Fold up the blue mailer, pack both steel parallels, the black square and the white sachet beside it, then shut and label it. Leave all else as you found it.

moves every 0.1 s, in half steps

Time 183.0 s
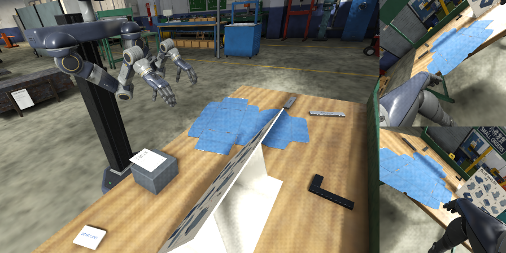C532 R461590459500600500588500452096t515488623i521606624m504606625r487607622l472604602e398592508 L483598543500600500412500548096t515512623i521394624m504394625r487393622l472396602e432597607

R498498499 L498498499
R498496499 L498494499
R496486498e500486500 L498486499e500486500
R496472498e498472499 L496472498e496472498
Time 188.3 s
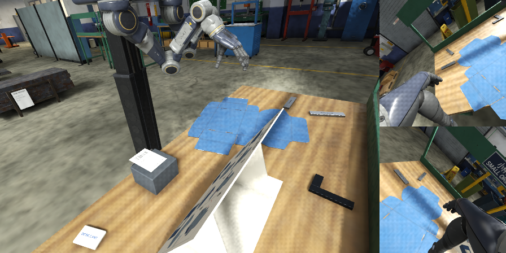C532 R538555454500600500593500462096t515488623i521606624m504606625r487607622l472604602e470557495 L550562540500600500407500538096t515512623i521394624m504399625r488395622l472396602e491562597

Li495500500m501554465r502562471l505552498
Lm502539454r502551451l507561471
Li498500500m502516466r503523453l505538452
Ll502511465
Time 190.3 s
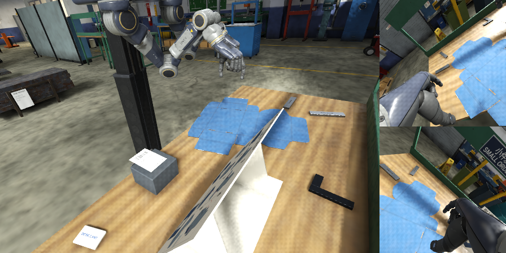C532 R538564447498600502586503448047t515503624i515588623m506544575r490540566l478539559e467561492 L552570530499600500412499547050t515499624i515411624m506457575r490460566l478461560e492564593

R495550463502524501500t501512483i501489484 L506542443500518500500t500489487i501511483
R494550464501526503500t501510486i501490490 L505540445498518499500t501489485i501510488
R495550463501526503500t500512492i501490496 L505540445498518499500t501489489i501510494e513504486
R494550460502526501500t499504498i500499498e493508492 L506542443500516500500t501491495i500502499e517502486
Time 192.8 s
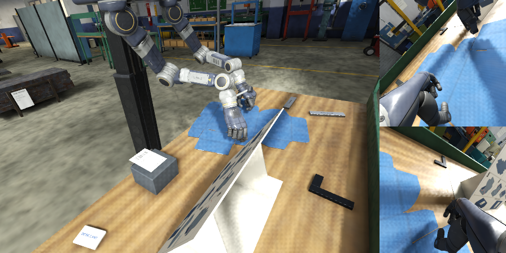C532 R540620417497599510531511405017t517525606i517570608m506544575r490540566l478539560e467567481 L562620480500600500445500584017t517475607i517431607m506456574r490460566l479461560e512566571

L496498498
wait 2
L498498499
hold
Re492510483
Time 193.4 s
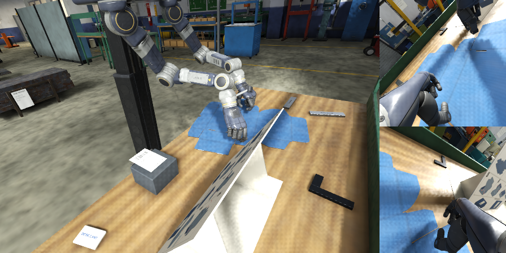C532 R540620417497599510531511405017t517525606i517570608m506544575r490540566l478539560e467567481 L562620479500600500445500584017t517475607i517431607m506456574r490460566l479461560e512566571

Re482520468
Re480522462
Re482520461
Re484516462
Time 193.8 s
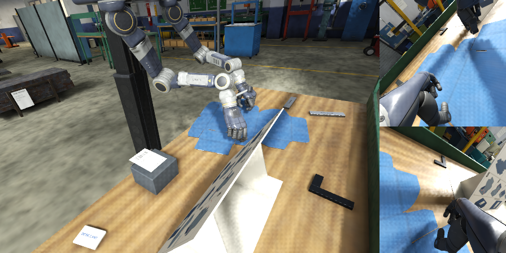C532 R540620417497599510531510405017t517525606i517570608m506544575r490540566l478539560e462572473 L562620479500600500445500584017t517475607i517431607m506456574r490460566l479461560e512566571

Re485514465
Re487512466
Re489510466
Re490508469
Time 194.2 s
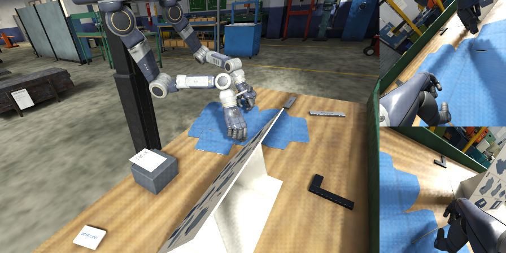C532 R540620417497599510531511405017t517525606i517570608m506544575r490540566l478539560e459574465 L562620479500600500445500584017t517475607i517431607m506456574r490460566l479461560e512566571

Re492506470
Re493506471
hold
hold
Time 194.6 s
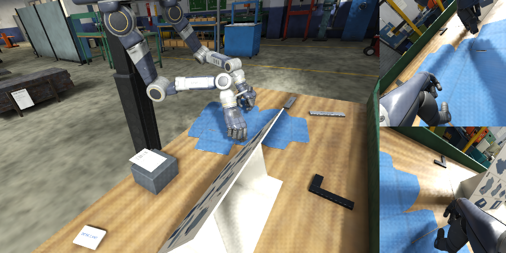C532 R540620417497599510531511405017t517525606i517570608m506544575r490540566l478539560e457576460 L562620479500600500445500584017t517475607i517431607m506456574r490460566l479461560e512566571

hold
R497522503 L497522501498502499500
R494544504 L495544502
R495544502 L495544502
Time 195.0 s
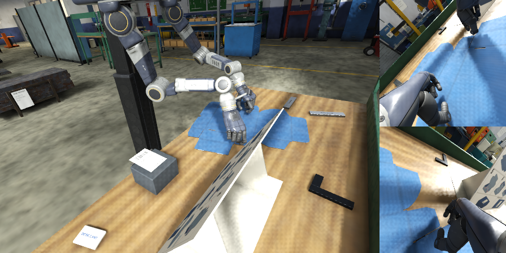C532 R539625417496599510531511405017t517525606i517570608m506544575r490540566l478539560e456576460 L561625479500600499446500584017t517475607i517431607m506456574r490460566l479461560e511567570

R497530501 L496532500
R498516499 L498518499
hold
L497504501
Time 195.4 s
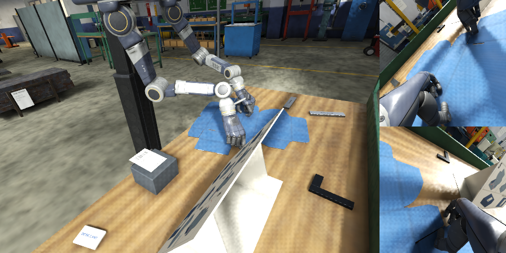C532 R539629417497599510531510405017t517525606i517569607m506544575r490540566l478539560e456576460 L561629479500600499446501584017t517475606i517431607m506456574r490460566l479461560e510568569

Li500500501
Ri499500501
Lt501501500i500499501
hold
L497508501
R498500504i499501501 L497512501t500501501
R502500514 Li499499502
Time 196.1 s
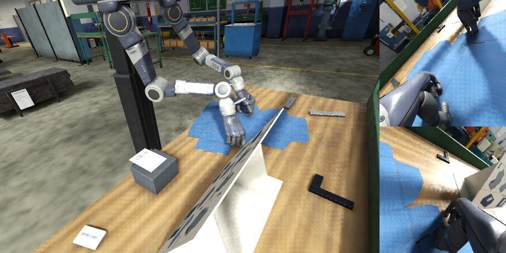C532 R539629418497599510531510405017t517525606i517570608m506543574r490540566l478539560e456576460 L561629479500600499446501584017t517476605i517431607m506456574r490460566l479461560e510568569

R507502523 Li499498502
R509502519 L497512501
R508500517
R508496512 Lt501500502
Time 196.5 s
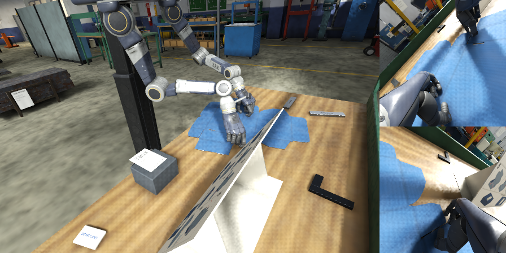C532 R540628421497599510530510405019t517525606i516574609m506543574r490540566l478539560e457576460 L562629479501600499446501584017t517476606i517431607m506456574r490460566l479461560e510568569

R507490510i500495499 L496512500i499497502
R505482509 Li499497503
R504474511i501492497
R506468516500494500500i501491497 Lt501500502
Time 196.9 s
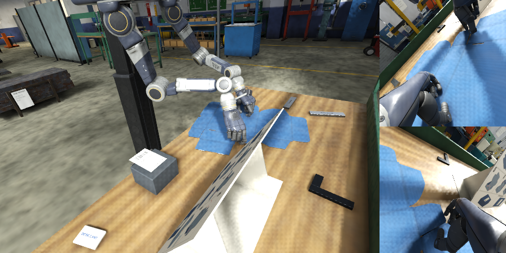C532 R540624421497599510530510405020t517524606i516575610m506543574r490540566l478539560e457576460 L562629479500600499446501584017t517476606i517432607m506456574r490460566l479461560e510568569

R508464521500486500500i502490496
R509460528501470498500i502489496 Li499496503
R510460537503454499500i502488496
R512468547502440501500i502488496
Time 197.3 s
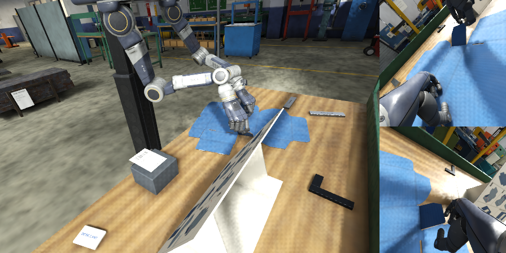C532 R542615426496600508552509415017t517525606i517570606m506543574r490540566l478539560e455576460 L562629479501600499446501584017t517476607i517432608m506456574r490460566l479461560e510568569

R512478547501432503500i501491498
R512490547501426503500 Li499495503
R514492542500426500500i500498501
R513502539500430500500i500500501
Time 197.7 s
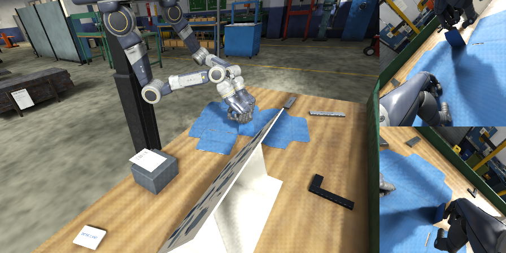C532 R545613436490599504589510455013t517525606i518563606m506543574r490540566l478539560e452578459 L562629479500600499446501584017t517476607i517431608m506456574r490460566l479461560e510568569

R513512534501434498500i499502501 Li499495502
R514526528501440498500i499503501
R512538521500452500500i499504501 Li499494502
R509542515502466501500i499504501
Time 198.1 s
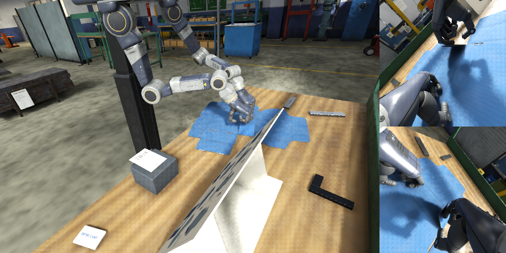C532 R547619442490599500599510494015t517525606i517567607m506543574r490540566l478539560e452577457 L562629480500600499446501584017t517475606i517430607m506456574r490460566l479461560e510568569

R503542508502478501500i499504501 L496510500502498501500
R501540503500488500500 L499492506502486501500
R500536500i499502501 L506474516501470503500
R496528500 L513470525501454503500t500500499i500499501e471514496
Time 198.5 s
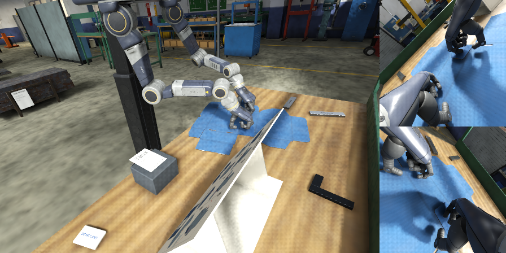C532 R549627442490599500599510502016t517525606i517568606m506543574r490540566l478539560e453577457 L563625482499600500433500574020t518476608i516426610m506456574r490460566l479461560e507570569

R494520499i499503501 L514478533503444503500i500504499
Ri499504503 L517486536502438505500t499500499
R492518499 L521492536502436505500i501503498
Ri499505504 L523496537502434505500
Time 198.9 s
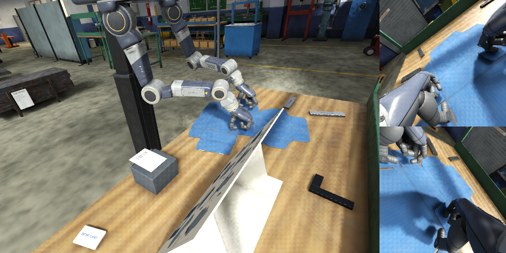C532 R549627442492600500600508502016t517525606i518567605m506543574r490540566l478539560e452577457 L567623490495600499407496536018t517476607i517430608m506456574r490460566l479461560e500573566

L521496536502434505500
Ri498506505 L519494535503434503500e517496481
Ri498507506 L519494535503434503500
L520496538502436505500
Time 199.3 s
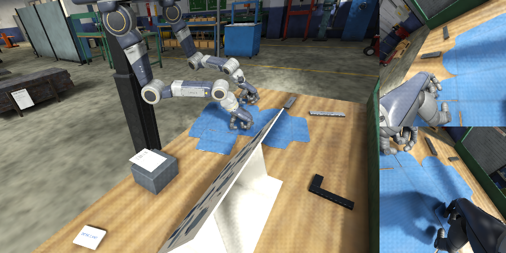C532 R549627442492600500600508502015t517525606i518567606m506543574r490540566l478539560e452577457 L571622498493600497401492486017t517476607i517430607m506456574r490460566l479461560e502573561

Ri498508506 L518504537502442505500
R491518500 L518518537503452503500
Ri498509506 L517530534501464503500
Ri498509506 L510532522501480503500
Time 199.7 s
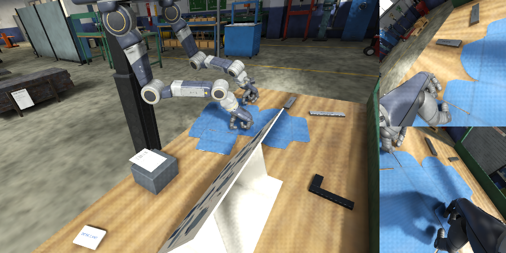C532 R549627442492600500600508502016t517525606i517567606m506543574r490540566l478539560e452577457 L575626506491599495412490455017t517476607i517430607m506456574r490460566l479461560e506572558

Ri498510506 L502524505
Ri498510506 L495512487
L491504476
Ri498511506 L492500479
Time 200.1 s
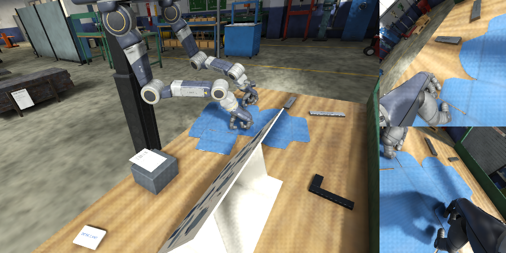C532 R549627442492600500600508502016t517525606i517568607m506543574r490540566l478539560e452577457 L574629504491599496412490453018t517476607i517428608m506456574r490460566l479461560e506572556

L495500482i500502500
Ri498511506 L495496487i501505500
Ri498511506 L494488489i501507499
Ri498512506 L497480488i501509498
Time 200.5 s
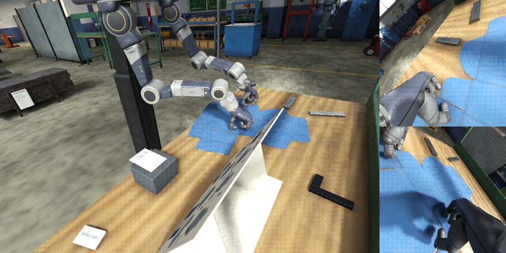C532 R549627442492600500600508502016t517525606i517568607m506543574r490540566l478539560e452577457 L574627503491599496413490453020t517476607i516424610m506456574r490460566l479461560e507571556

L495476487i502510497e509496504
L492470483498508499500i502511497
Ri497513505 L488466477500514500500i502512496
L485462471499530502500i502512496
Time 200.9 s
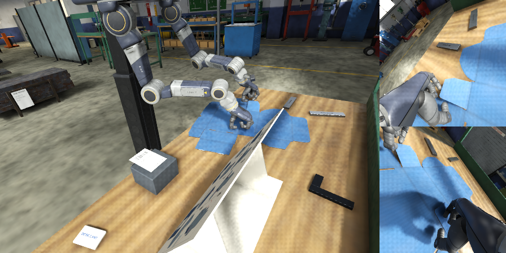C532 R549626442492600500600508502016t517525606i517568608m506543574r490540566l478539560e452577457 L573620502492600496411491455020t517476607i516426609m506456574r490460566l479461560e508571556

L478464466499548502500i502512495
L473472457499562502500i502512496
Ri498513505 L469482453500570504500e493502521
L469494453501574503500e496498523
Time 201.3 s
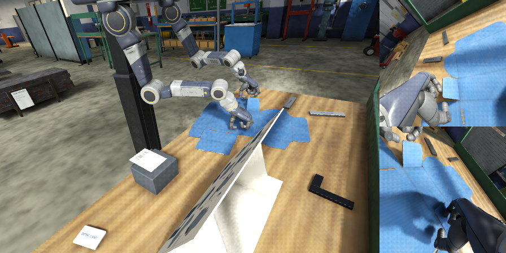C532 R548626442493600500600507502017t517525606i517569608m506543574r490540566l478539560e452577457 L569612494491600500400491502014t517476607i519438603m506456574r490460566l479461560e507571560

L473502457501574503500i500501503e499498522
L479512460499572502500i499498504e505496518
L486516463500570500500i499497503
L490526469500560500500i499496502
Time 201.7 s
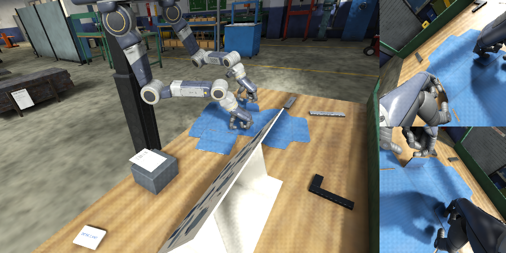C532 R548626442493600500600507502017t517525606i517569608m506543574r490540566l478539560e452577457 L565615486492599506416490553014t517476607i518436607m506456574r490460566l479461560e508570564

L494536475497548501500i499495501
L497542483497534501500i499495501
L500542489500522500500i499496500
L499540493
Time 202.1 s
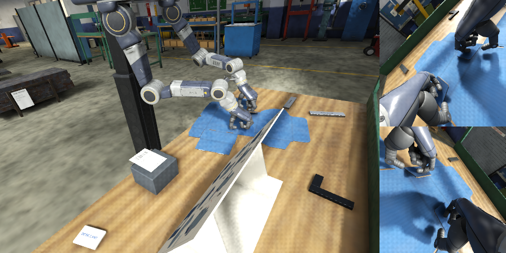C532 R548626442493600500600507502017t517525606i517569608m506543574r490540566l478539560e452577457 L564623482493599508430490571017t517476607i517431608m506456574r490460566l479461560e510569565

L499538497500502500500i500498500
L500530500
Ri497513505 L501520503
L498518504
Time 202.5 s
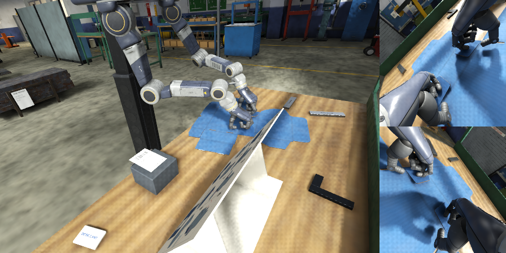C532 R548626442493600500600507502017t517525606i517570608m506543574r490540566l478539560e452577457 L564627482494600506430491571017t517476607i518432605m506456574r490460566l479461560e509569564

Ri498513505 Li499497503
Ri498512505 Li499497504
hold
R496518498499504506500 L499512506503498503500i499496505
R490498489499514506500 L502492516503488503500e498500505
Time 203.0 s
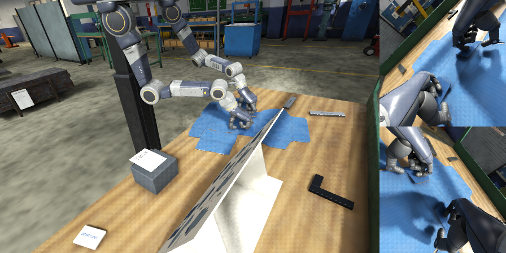C532 R548626442492600500600508500018t517525606i517572609m506543574r490540566l478539560e451577457 L564627482494600505429492570017t517476607i517431607m506456574r490460566l479461560e509570564

R487474476499524506500 L507468527505476504500i498496505
R485454471500530504500i498507503 L511450529504470502500i499498502
R480440471501532503500i500499500 L504440530502470501500
R465436471499536502500i501492497 L484432535500476500500i500501499
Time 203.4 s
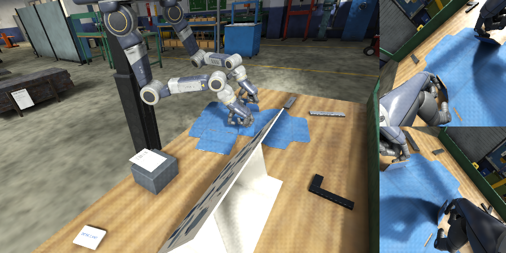C532 R544616436490599503597510478022t517524606i515580612m506543574r490540566l478539560e450578457 L566616489491599505416490553019t517476607i516427611m506456574r490460566l479461560e506571566

R450438471500540500500i502489495 L467432535500484500500i501503498
R434454470500542500500 L443452525502502501500i501503497e463512514
R425474473499544502500i501496498 L424474512502520501500e450516515
R425490477499542502500 L415492508502530501500e433520507
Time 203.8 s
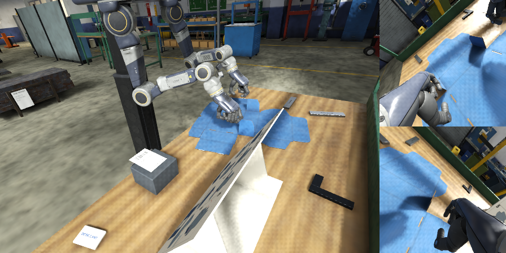C532 R530607429492600505585510447017t517525606i517570608m506543574r490540566l478539560e441579457 L553607494492600506419490558017t517476607i517431608m506456574r490460566l479461560e496574569

R427500482500536500500 L413504507502530501500e418520498
R431504487500532500500 L421506506502526501500e421516495
R440506493501528503500 L432504505500522500500e458502520
R447508500501524503500 L439506508500518500500e505484557
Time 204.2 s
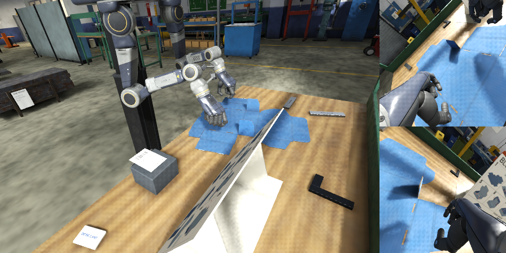C532 R516608427493599508570510429017t517525606i517570608m506543574r490540566l478539560e429579456 L537608494494600507431490572017t517476607i517431607m506456574r490460566l479461560e481577570

R451508502500524500500 L440512512502516501500e531472573
R441512513500528500500 L431520513501518503500e533466574
R427518526500536500500 L420528512501522503500e524464568
R418524536500538500500 L427546511501520503500
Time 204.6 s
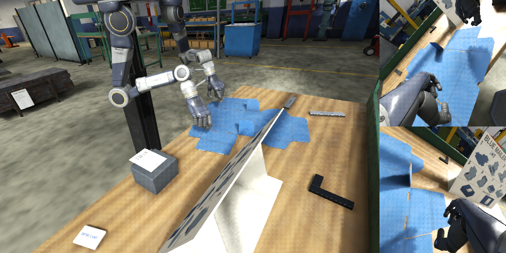C532 R504611430495599509554510416017t517525606i517570608m506543574r490540566l478539560e416577453 L523612497494599509441489580017t517476607i517431607m506456574r490460566l479461560e487570587

R423532540500536500500 L446568508501514503500
R436544535502532501500 L469560506e516484518
R454558525501524503500 L490526502500502500500
R473548516501514503500
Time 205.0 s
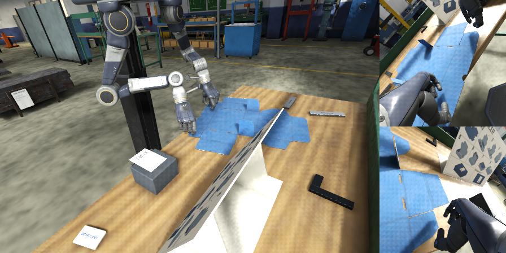C532 R489622437497599510532510406017t517525606i517570608m506543574r490540566l478539560e404573450 L516623498494599510446488583017t517476607i517431607m506456574r490460566l479461560e490566592

R488522508 L500500500
hold
hold
R500500500 L499500502
R504510500 L502510501
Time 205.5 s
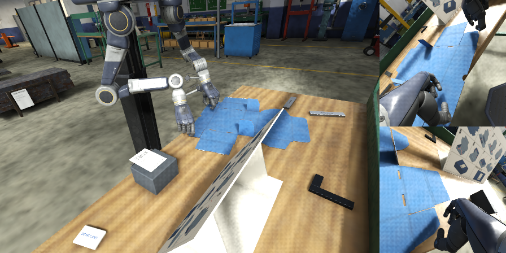C532 R489623438496599510531511405017t517525606i517570608m506543574r490540566l478539560e403573450 L516623498494599510446488584017t517476607i517431607m506456574r490460566l479461560e490566592

R507520499 L504522500
R503524497499500497500 L503524499
R498522499 L500520500500498500500
R497512501 L497516501
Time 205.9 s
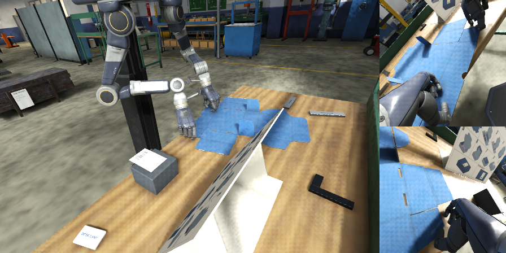C532 R490628437497599510531510405017t517525606i517570608m506543574r490540566l478539560e404573450 L517628498493599510446488583017t517476607i517431607m506456574r490460566l479461560e490567591

R499502502 L497514501500500500500
R503500512 L497512501
R507500523
R508500521 Li499498503
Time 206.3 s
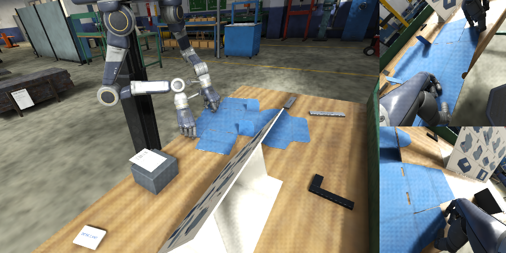C532 R491629439497600509530509405018t517525606i517572608m506543574r490540566l478539560e405573450 L517629498494599509446489583016t517476607i517432605m506456574r490460566l479461560e490566591

R508500517502498501500
R507494514i500495499 Li499496504
R506488511i501494499
R507480510i501492498 Li499495504
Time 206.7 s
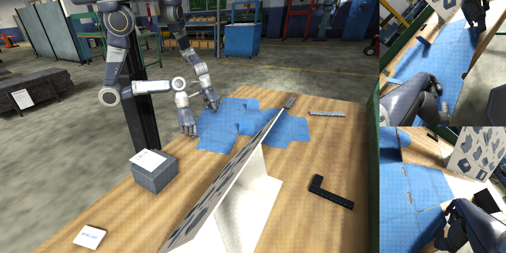C532 R491627441497600509530510405019t517525606i516575609m506543574r490540566l478539560e406574450 L517629498494599509446489583016t517476607i518433606m506456574r490460566l479461560e490566591

R506474511i501491498 Li498494505
R506468516501494498500i502490497
R508464521501486498500i502489497 Li498493505
R509462528502470501500i502488496 Li498492504
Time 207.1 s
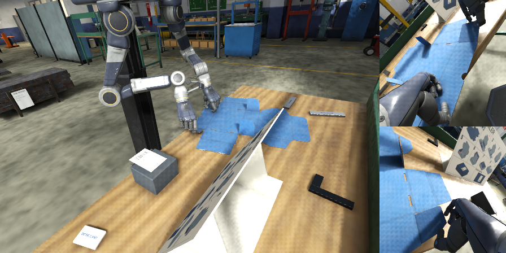C532 R491621442497600509533509406019t517524606i516575609m506543574r490540566l478539560e406574450 L517628498494599509445489583016t517476607i517433607m506456574r490460566l479461560e490566591

R510462537502454501500i502487496
R511466540500442500500i501494498e482490477 Li498492504
R511470538500434500500i499504501
R511482538500428500500i499506502
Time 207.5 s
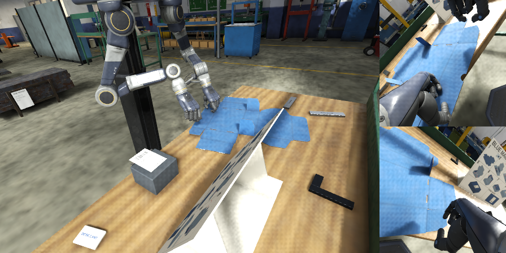C532 R493614449494600508564510423014t517525606i518564606m506543574r490540566l478539560e403572446 L517628498494599508446490583017t517476607i517431607m506456574r490460566l479461560e490566591

R513492539500428500500
R514504537500430500500 Li498492504
R515514535503432499500
R514528528503442499500
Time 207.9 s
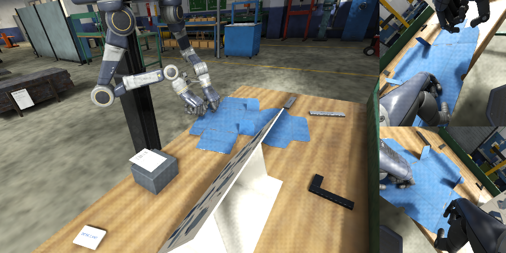C532 R497614459490599503596510474016t517525606i517569608m506543574r490540566l478539560e402571442 L517628498494599508446490583017t517476607i517431607m506456574r490460566l479461560e490566591

R512538521500454500500
R509542513500466500500 Li498491504
R506540507501478498500e502500486 L498510504504498502500
R501538503501490498500 L501492512504486502500e499500502
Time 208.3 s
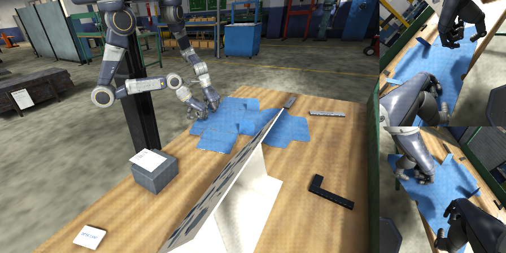C532 R499622462490599500599510501016t517525606i517569608m506543574r490540566l478539560e403571440 L517628498494599508445490583017t517476607i517431608m506456574r490460566l479461560e489566592

R499536502 L506474520505470504500e503494508
R498528499500500500500 L511472529503454503500e508488510
R498518499 L510480535501444503500i501505498e514488513
L509488539501438503500i501507497e514490508
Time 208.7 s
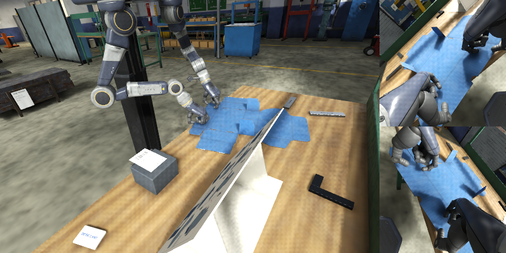C532 R499628462490600500600510502016t517525606i517568607m506543574r490540566l478539560e403571440 L519623504489599507422487561021t517476607i516424611m506456574r490460566l479461560e491564594

L509494539503436503500i501506497e508496501
R496506500i499502502 L511496540501434503500e499500497
L512496541501434503500e500504496
L512494541501434503500e503504493
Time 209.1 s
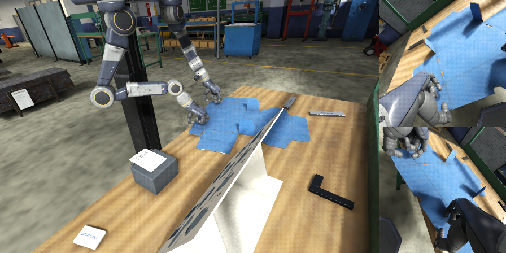C532 R499628462491600500600509502016t517525606i517568606m506543574r490540566l478539560e403571440 L521622511485599502404485522018t517476607i517430608m506456574r490460566l479461560e492564595

Ri499503502 L511494540501436503500i500501500e498508490
L511498540503438503500e496508489
L512504541503440503500e495508491
Ri499503503 L512520541502452501500
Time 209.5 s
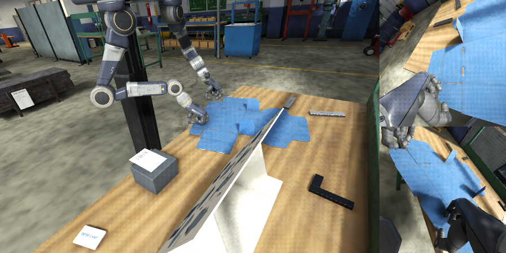C532 R499628462491600500600509502016t517525606i517569607m506543574r490540566l478539560e403571440 L523622520484599495405483475017t517476607i517431608m506456574r490460566l479461560e491565593

L511534538502464501500e493498506
Ri499504503 L506532525502480501500e508494506
L501522507500494500500e514496502
L495512487e509504491
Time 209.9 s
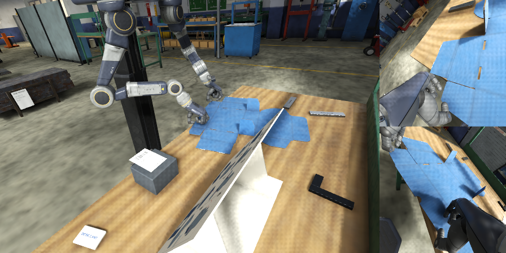C532 R499628462491600500600509502016t517525606i517568607m506543574r490540566l478539560e403571440 L525628526485599492413483453017t517476607i517431608m506456574r490460566l479461560e492564594

L491504476
Ri499505502 L492500479
L490498482
L492494488500502500500
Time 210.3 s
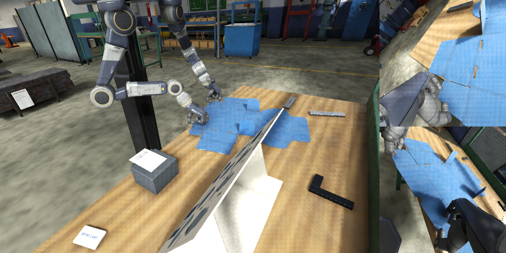C532 R499628462491600500600509502016t517525606i517569607m506543574r490540566l478539560e402571440 L524628524485599492413483453019t517476607i516427608m506456574r490460566l479461560e492566591

Ri499504503 L494488489i501505499
L494480489501502498500
Ri499504503 L494474489502502495500i501507497
L491470485503506493500i501508497
